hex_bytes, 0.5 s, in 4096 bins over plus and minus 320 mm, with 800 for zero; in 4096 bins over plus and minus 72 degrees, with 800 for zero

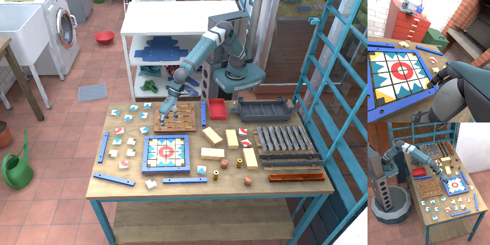R -73 956 986, 10 99 -13, -79 0 -61, 38, tips 15 11 124, 16 83 126, 6 43 74. Base. Camera 1067, 0 70 72, 100 0 0

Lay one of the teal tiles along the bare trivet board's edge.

5819BC8F77C78679609BF800800800800800800800800800800800800
